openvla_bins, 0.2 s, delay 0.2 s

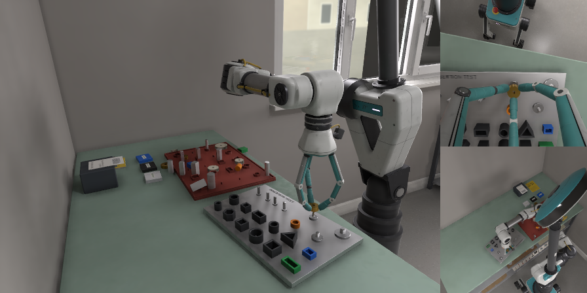R 235 146 743, 6 94 34, 7 34 -94, 20, tips 0 -16 199, 14 8 199, -14 8 199. Base. Camera 1301, -5 -94 -34

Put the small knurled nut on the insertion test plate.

128 131 130 128 128 128 7 128 128 128 128 128 128 128 128 128 128 128 128
